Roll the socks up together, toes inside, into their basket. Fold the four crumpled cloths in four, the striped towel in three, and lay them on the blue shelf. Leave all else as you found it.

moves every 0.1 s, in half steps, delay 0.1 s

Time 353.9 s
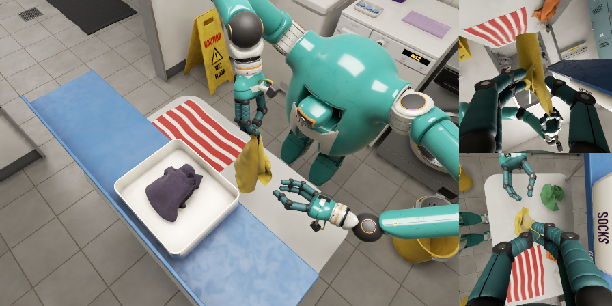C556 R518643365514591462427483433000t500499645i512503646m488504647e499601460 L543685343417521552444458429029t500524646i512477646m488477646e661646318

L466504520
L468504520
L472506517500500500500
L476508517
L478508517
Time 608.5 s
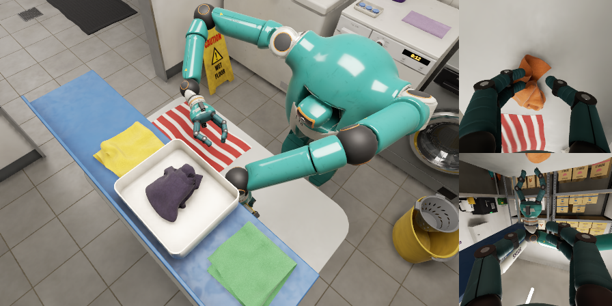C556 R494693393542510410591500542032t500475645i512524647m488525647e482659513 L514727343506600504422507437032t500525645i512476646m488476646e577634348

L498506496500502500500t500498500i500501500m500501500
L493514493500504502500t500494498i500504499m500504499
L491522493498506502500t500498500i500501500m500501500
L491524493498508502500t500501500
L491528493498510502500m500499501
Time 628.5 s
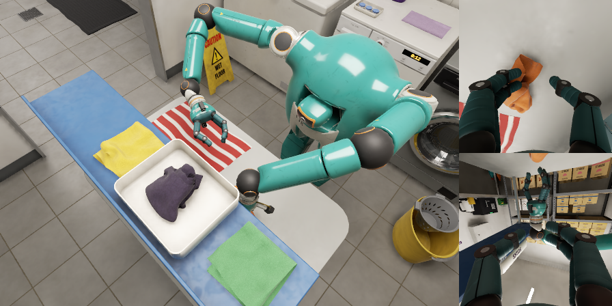C556 R494693393542510410591500542032t500475645i512524647m488525647e482659513 L520727341501600502453502412045t500532646i512470646m488470646e583631343

L506518521498518500500
L504524522498522500500
L506528519498524502500
L503530512500520502500
L503530506500512500500
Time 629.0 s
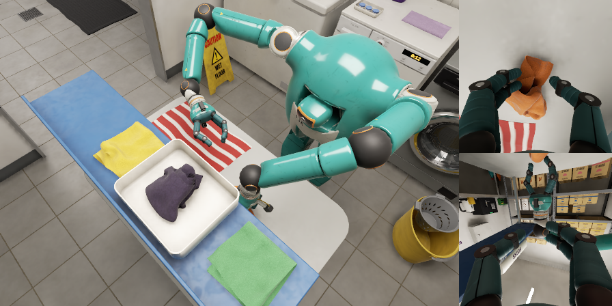C556 R494693393542510410591500542032t500475645i512524647m488525647e482659513 L521733347500600500437500422045t500532646i512470646m488470646e582631344

L500530502
L500528500
L502526500
L500522500
L500514500
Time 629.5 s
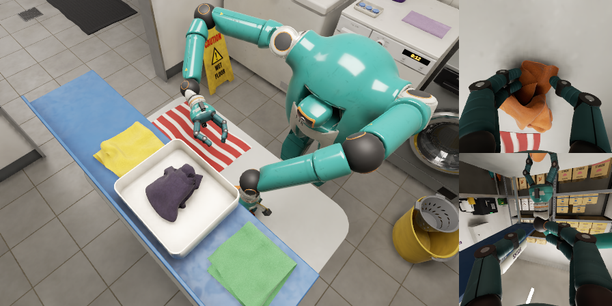C556 R494693393542510410591500542032t500475645i512524647m488525647e482659513 L521741347500600500435500424045t500532646i512470646m488470646e580636343

hold
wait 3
L500502500
hold
L500504500
hold
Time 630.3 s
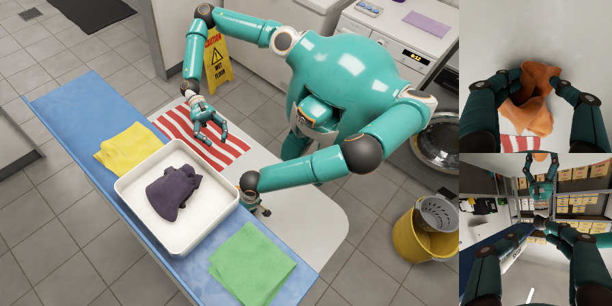C556 R494693393542510410591500542032t500475645i512524647m488525647e482659513 L521742347500600500435500424045t500532646i512470646m488469646e580637343

L500502500
L500502500
L500504500
hold
hold
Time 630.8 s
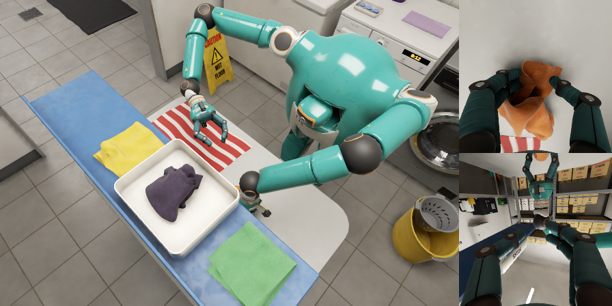C556 R494693393542510410591500542032t500475645i512524647m488525647e482659513 L521743347500600500435500424045t500532646i512470646m488469646e580638343

L500504500
Lt500501500
hold
Lm500499501
hold
Lt500495500i500505500m500504501
hold
Lt500495500m500505500
L500504498t500495500i500505500m500505500
Lt500495500i500504500m500505500
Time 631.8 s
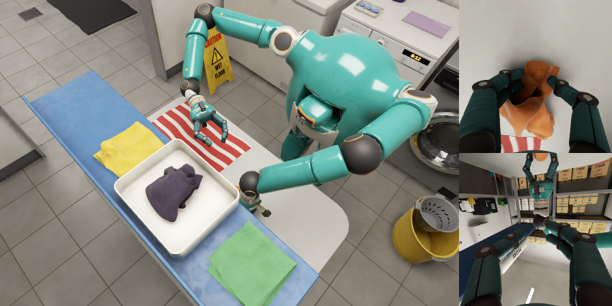C556 R494693393542510410591500542032t500475645i512524647m488525647e482659513 L521743347500600500435500424037t500527646i512474646m488473646e580638343

Lt500495500i500504500
Lt500495500i500504500m500504500
Lt500495500i500504500m500504500
Lt500495500i500504500m500504500
Lt500495500i500504500m500504500
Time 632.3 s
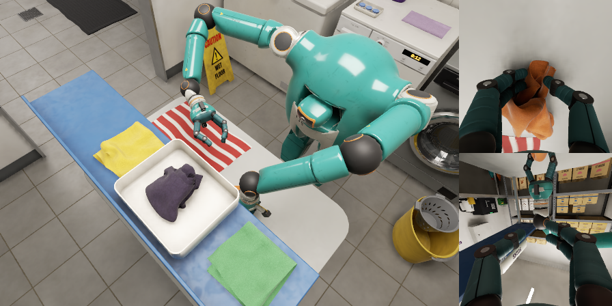C556 R494693393542510410591500542032t500475645i512524647m488525647e482659513 L521743347500600500435500424024t500520645i512480646m488478646e580638343

Lt500495500i500504500m500504500
Lt500495500i500504500
Lt500495500i500504500m500504500
Lt500495500i500504500m500503501
L502506500t500496500i500504500m500503501
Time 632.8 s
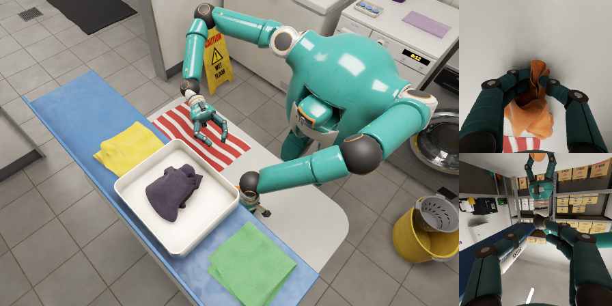C556 R494693393542510410591500542032t500475645i512524647m488525647e482659513 L521743347500600500435500424012t500513645i512486646m488483646e580638343

Lt500496500i500505500m500504500
L502504500t500495500i500505500m500504500
Li500505500m500504500
L500504500t500495500i500505500m500504500
Lt500500499i500506500m500505500
Lt500500499i500507499m500505500
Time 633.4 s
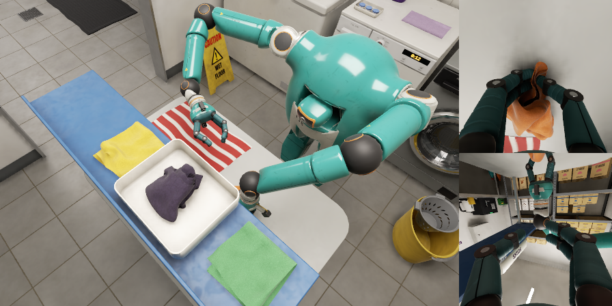C556 R494693393542510410591500542032t500475645i512524647m488525647e482659513 L521743347500600500435500424003t500509646i512490648m488487647e580638343

Li500508499m500506500
Li500508499m500506500
L500504498t500498499m500506499
Lt500498499m500507499
L500504498i500504498m500507499
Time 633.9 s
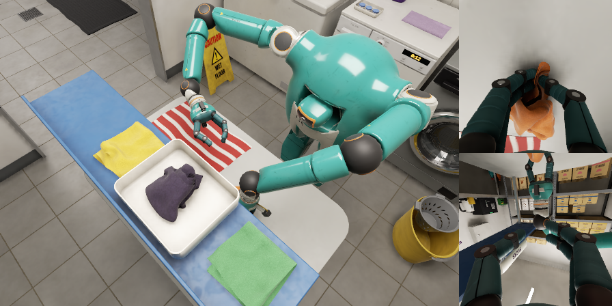C556 R494693393542510410591500542032t500475645i512524647m488525647e482659513 L521743347500600500435500424003t500513646i512495648m488492647e580638343

Lm500507499
Lt500494498i500506498m500504498
Lt500482492i500515493m500512494
Lt500471484i500524487m500520488
Lt500466479i500528483m500525485
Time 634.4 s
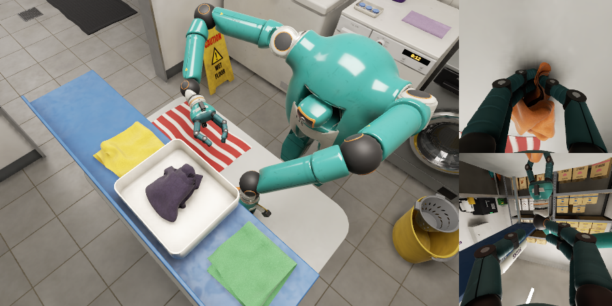C556 R494693393542510410591500542032t500475645i512524647m488525647e482659513 L521743347500600500435500424001t500513646i512495648m488495647e580638343

hold
hold
hold
L500506500
hold
L500504500
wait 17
R502500496 L502492500
R503500494 L502478500
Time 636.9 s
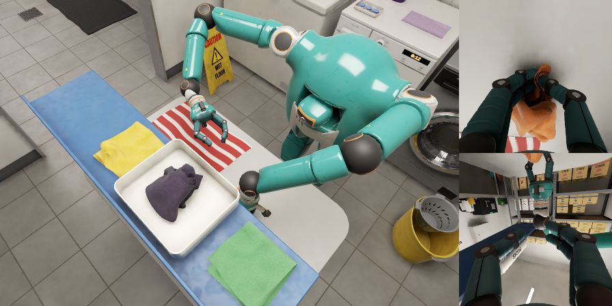C556 R494693393542510410591500542032t500475645i512524647m488525647e482659513 L521743347500600500435500424000t500512646i512495648m488495646e580638344

R505500493500498500500 L500468500
R505500493 L500466500
R505500491 L500464500
R505500491 L500464500
R505502491 L500462500
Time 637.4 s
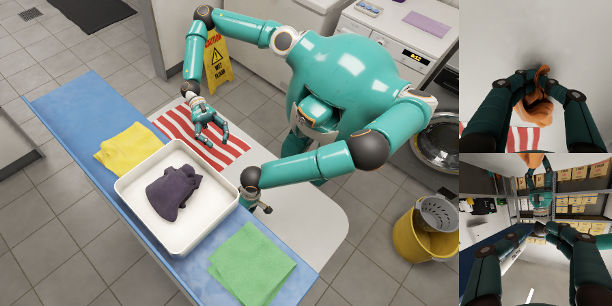C556 R495693391543510410590500543032t500475645i512524647m488525647e481659512 L522735347500600500435500424000t500512646i512495648m488496646e582632343

R505502491 L500458500
R505500491 L502456500
R507500491 L500454500
R507500491 L500452500
R507500491 L500448500
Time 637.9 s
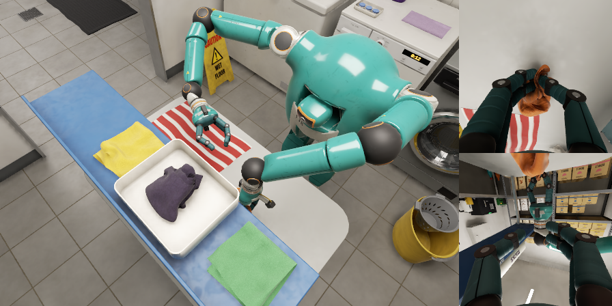C556 R497693389543510410590500543032t500475645i512524647m488525647e480661510 L522723347500600500435500424000t500512646i512495648m488496646e585625343

R507500491 L502446500
R507500491 L502444498500502500500
R505500491 L502442498
R505500491 L502440500500500502500
R505500491 L502438498
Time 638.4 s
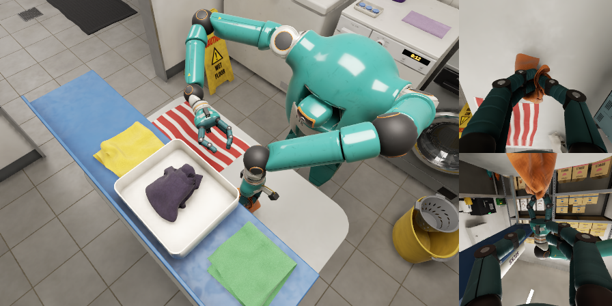C556 R498693387543510410590500543032t500475645i512524647m488525647e480662509 L522708346500600500434500425000t500512646i512495648m488496646e590618344

R507500491 L504438498500500502500
R507502491 L504436498500500504500
R507500491 L506436495e523468508
R505500491 L506436495500500502500
R505500491 L505438493500500502500
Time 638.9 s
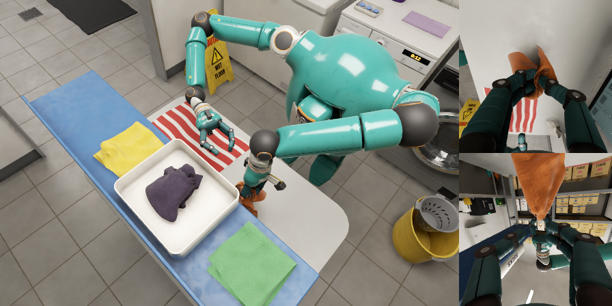C556 R500693384543510410590500543032t500475645i512524647m488525647e479663507 L523691346497600500434498425000t500512646i512495648m488496646e596610345

R505500491 L505436493500500504500
R505500491 L507440493
R503500494 L507442493500500502500
R503500494 L507444493500500502500
R503500494 L507446493500500504500
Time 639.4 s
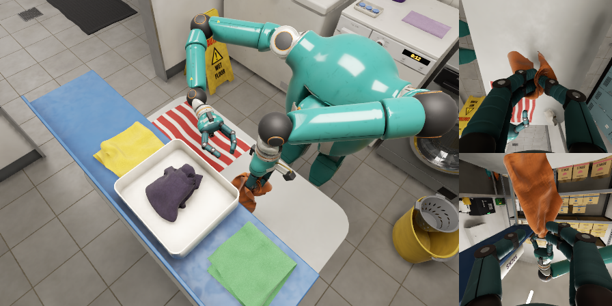C556 R501693382543510410590500543032t500475645i512524647m488525647e478664505 L524674344494600500434496425000t500512646i512495648m488496646e601604346

R503500494 L507448493
R504502496 L507450491500500502500
R504502496 L507454493500500502500
R504500496 L507456493500500502500
L505458493500500502500
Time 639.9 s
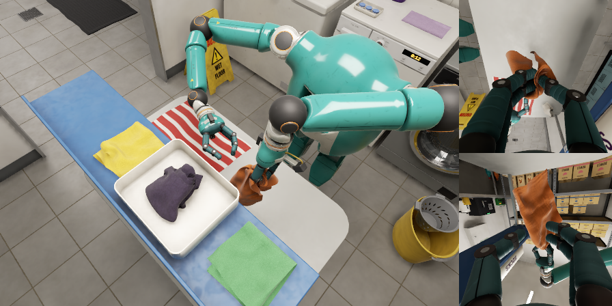C556 R502693380543510410590500543032t500475645i512524647m488525647e478665504 L526660342491600501435495425000t500512646i512495648m488496646e606600346

R502500498 L505462493500500502500e507486511
R502500496 L505464493e505488510
R502500496 L506466495
R502502498 L505468493500500502500
R502502498 L505470493
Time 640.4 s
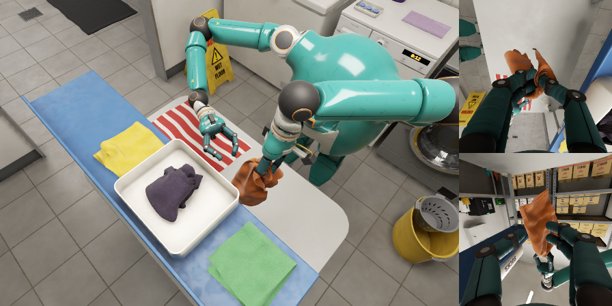C556 R503693379543510410590500543032t500475645i512524647m488525647e478665503 L528650340490599501435494425000t500512646i512495648m488496646e607598348

L506470495500500502500
L504482498
hold
L500500500
hold
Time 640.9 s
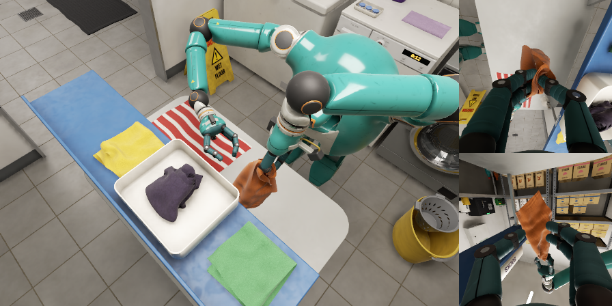C556 R503693379543510410590500543032t500475645i512524647m488525647e478666503 L529644339489599501435493425000t500512646i512495648m488496646e609597349

hold
hold
hold
hold
hold
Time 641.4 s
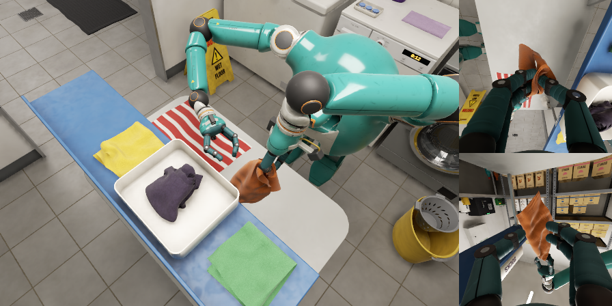C556 R503693379543510410590500543032t500475645i512524647m488525647e478666503 L529644339489599501435493425000t500512646i512495648m488496646e608597349

hold
hold
hold
hold
hold
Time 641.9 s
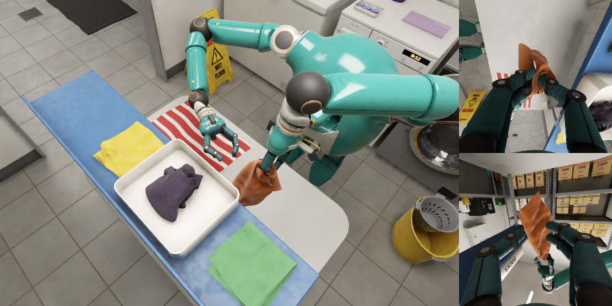C556 R503693379543510410590500543032t500475645i512524647m488525647e478666503 L529644339489599501435493425000t500512646i512495648m488496646e608597349

hold
hold
hold
hold
hold
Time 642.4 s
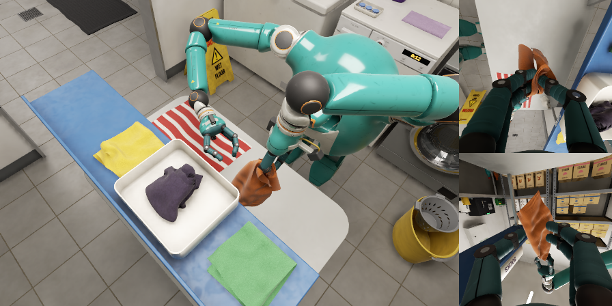C556 R503693379543510410590500543032t500475645i512524647m488525647e478666503 L529644339489599501435493425000t500512646i512495648m488496646e608597349

hold
hold
hold
hold
hold
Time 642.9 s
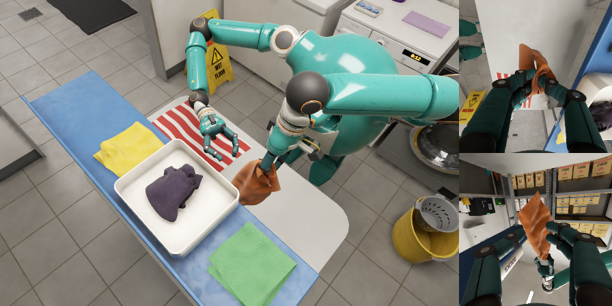C556 R503693379543510410590500543032t500475645i512524647m488525647e478666503 L529644339489599501435493425000t500512646i512495648m488496646e608597349

hold
hold
hold
hold
hold
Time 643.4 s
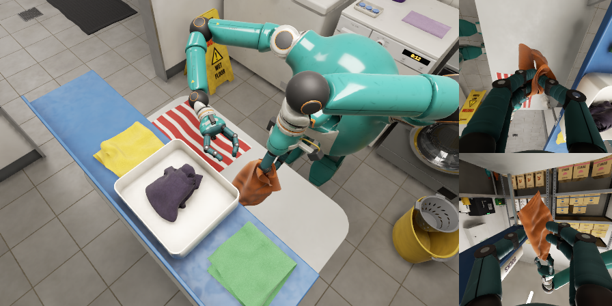C556 R503693379543510410590500543032t500475645i512524647m488525647e478666503 L529644339489599501435493425000t500512646i512495648m488496646e608597349

hold
hold
hold
hold
hold
R502500500 L500500500500494500500
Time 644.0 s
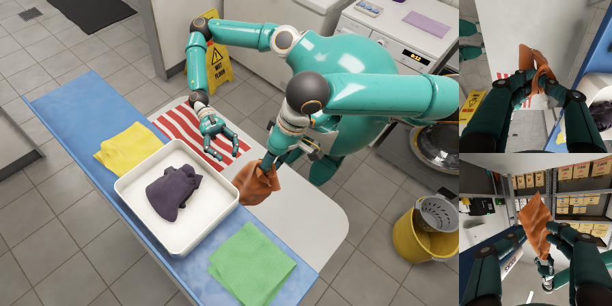C556 R503693379543510410590500543032t500475645i512524647m488525647e478666503 L529644339489599501435493425000t500512646i512495648m488496646e608597349

L500500500500488502500
L500500500500486502500
R502500500 L500500498500486502500
L498500498498486502500
L498500500498484502500
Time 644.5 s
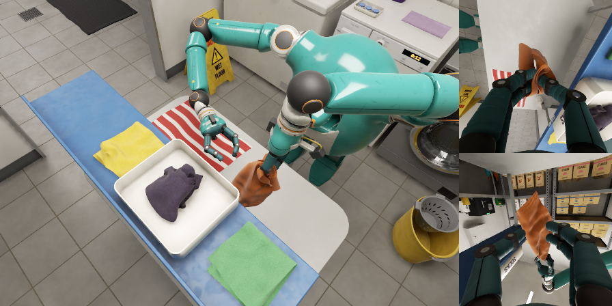C556 R504693379543510410590500543032t500475645i512524647m488525647e478666503 L529644339487599500443492418000t500512646i512495648m488496646e609596349

R502500500 L500500500500484500500
L500500500500484502500
R502502498 L500498500500482502500
L500498500500482502500
R502500500 L500500500500482502500
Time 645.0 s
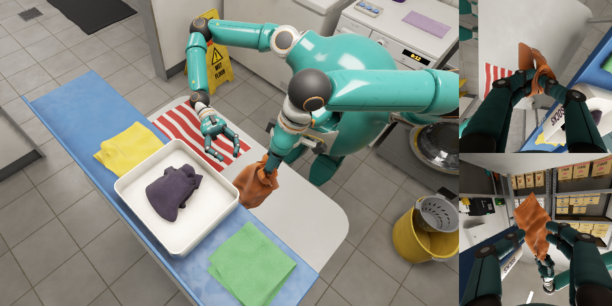C556 R504693379543510410590500543032t500475645i512524647m488525647e478666503 L528644339486599497457492410000t500512646i512495648m488496646e610595350

R502500500 L500502498500480502500
R502500500 L500500498498478502500e500502496
L498500500498478502500
R502500500 L498500500500478502500
R504498500 L498498500500476502500
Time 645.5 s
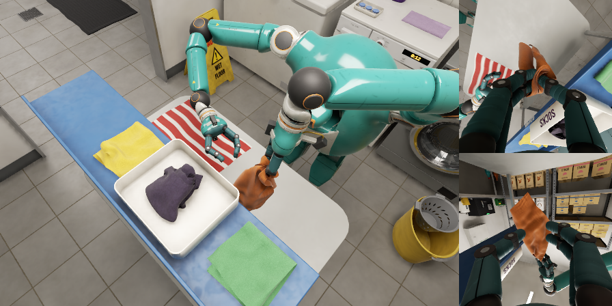C556 R504693379543510410590500543032t500475645i512524647m488525647e478666502 L528644338485599494476490404000t500512646i512495648m488496646e610595350

R504500500 L500500500500476502500
L500500500498476502500
R502502498 L498500498498474502500e500504496
L498500498500472502500
R504502500 L500502496500472504500
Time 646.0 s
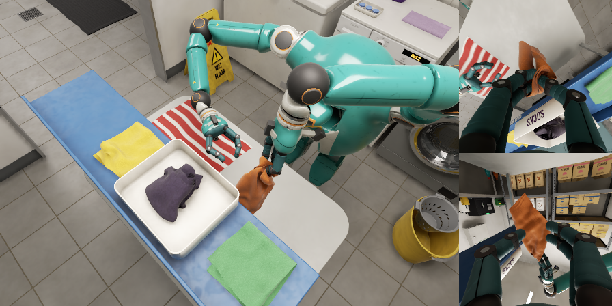C556 R505694379543510410590500543032t500475645i512524647m488525647e478667502 L528644338485598490499490401000t500512646i512495648m488496646e610594351

R504500500 L500498500498472504500
L500500500500472502500
R502500500 L498500500500472502500e498504498
R502500498 L498500498498472504500
R504500498 L500500498498472504500
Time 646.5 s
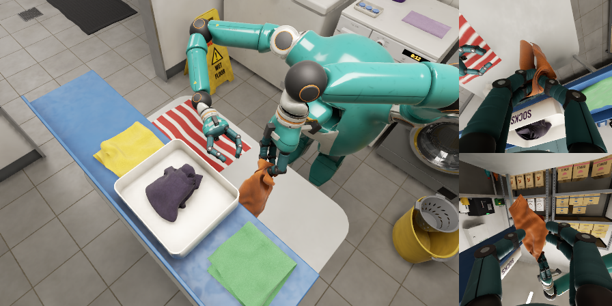C556 R506694378543510410590500543032t500475645i512524647m488525647e478667502 L527644338486598486525490404000t500512646i512495648m488496646e610593352

L500498500499474506500
R504500500 L498500500497474506500e500498502
L498500498496472504500e498504496
L498500498498472504500
R502500500 L498498498499474506500
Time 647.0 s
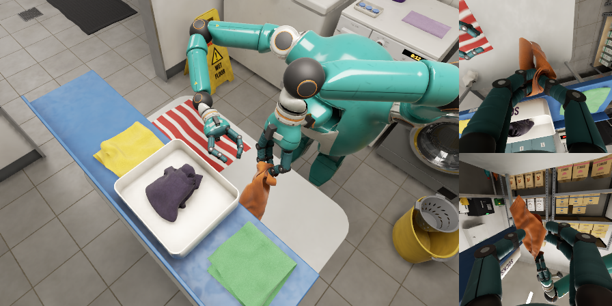C556 R507694378543510410590500543032t500475645i512524647m488525647e478667502 L527644337486597480549490414000t500512646i512495648m488497646e610593353

R504502500 L498500500499476506500e498500500
L500500500498476504500e498504496
R502500500 L500500498498476504500
R502500500 L498500500498478504500
R502500500 L498500500496478504500
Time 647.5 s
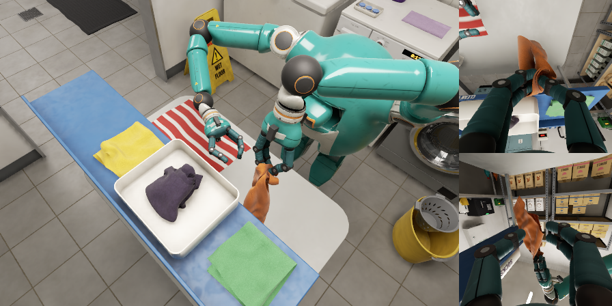C556 R507694378543510410590500543032t500475645i512524647m488525647e478668502 L527644337486596476568491427000t500512646i512495648m488497646e609593353

R502500500 L498500500496478504500
R502500500 L498498500498480504500
R502500500 L500498498498482504500
L500500498498482504500
R502500500 L498500500498482504500
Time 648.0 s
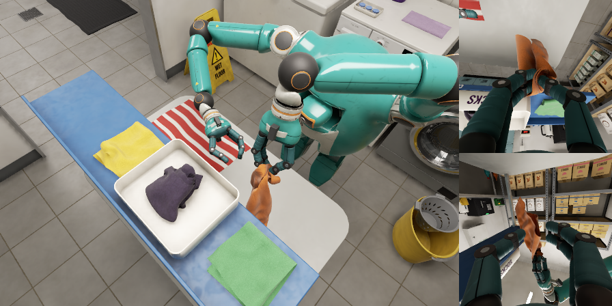C556 R508694378543510410590500543032t500475645i512524647m488525647e478668502 L527644337488595471581493442000t500512646i512495648m488497646e608592356

R502500500 L498500500498484502500
R502500500 L498500500498484502500
R502500498 L500500500500484502500
R502500498 L500498500500486504500
L500500498498486504500
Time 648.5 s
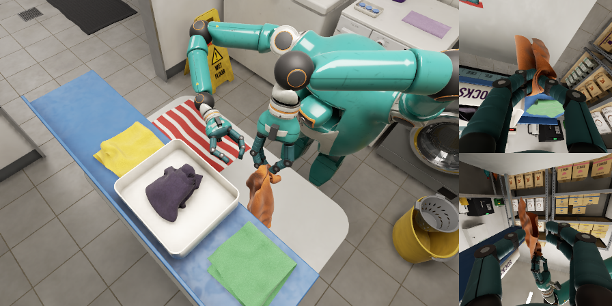C556 R508694377543510410590500543032t500475645i512524647m488525647e478668501 L526644337490594469589495455000t500512646i512495648m488497646e607591358

R502500500 L498500500498486502500t500468480
L498500500498488502500
L500500500500492502500
hold
hold
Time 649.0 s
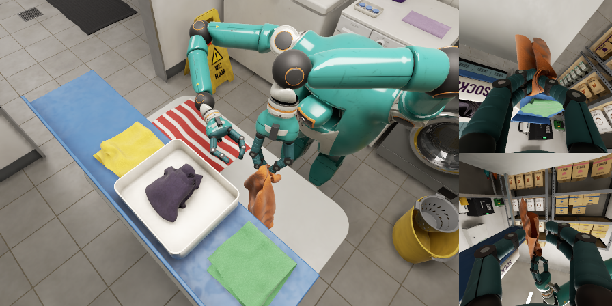C556 R508694377543510410590500543032t500475645i512524647m488525647e478668501 L526644337491594467593496464000t500512646i512495648m488497646e606590359

hold
hold
hold
hold
hold
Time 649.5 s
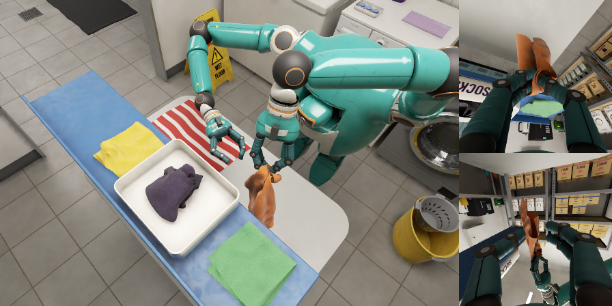C556 R508694377543510410590500543032t500475645i512524647m488525647e478668501 L526644336491594467593496464000t500512646i512495648m488497646e606590359

hold
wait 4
R503504494494502497500 L498490502
R505506487489504493500 L498482504
R506508485485504492500 L496476504
R508508481481504494500 L496472504
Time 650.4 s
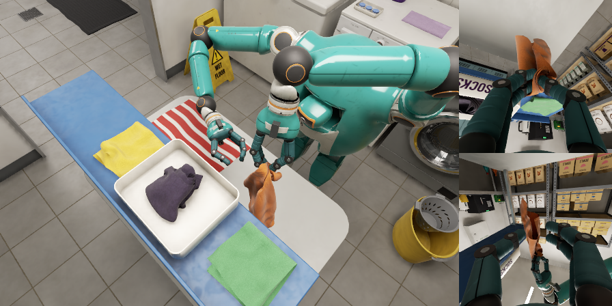C556 R509694376542504409591499542032t500475645i512524647m488525647e478673501 L526641337491594467593496464000t500512646i512495648m488497646e606590360

R508512477477506492500 L497468506
R509512475477506488500 L497464508
R509512475477508488500 L497462508
R509510475475508491500 L497462506
R510510479477506490500e538574476 L497468506
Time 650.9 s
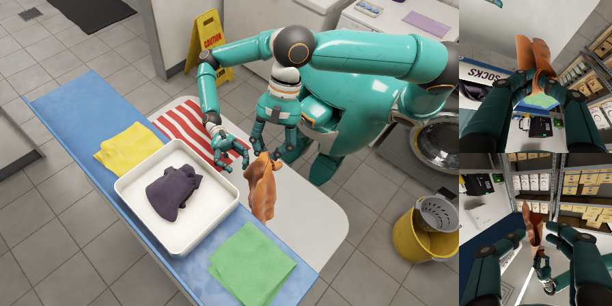C556 R512697369536482409593500537032t500475645i512524647m488525647e484697497 L525632339491594467593496464000t500512646i512495648m488497646e604590363

R508510481481506490500 L499472506
R506508481483506492500 L498474504
R506508485485504494500 L498480504
L498490502
R502502498
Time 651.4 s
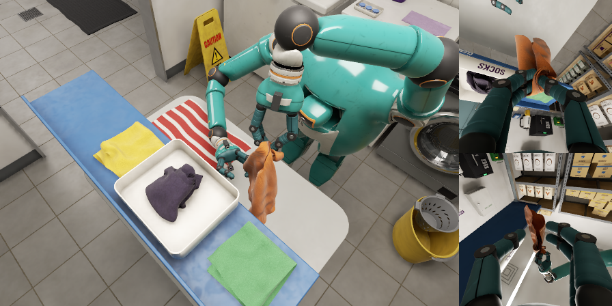C556 R513698364530464412594499533032t500475645i512524647m488525647e494713490 L524625340491594467593496464000t500512646i512495648m488497646e602590366

hold
hold
hold
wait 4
R503496492500504500500t500498500i500501499m500501499
R506494481500508500500t500497500i500503499m500502499
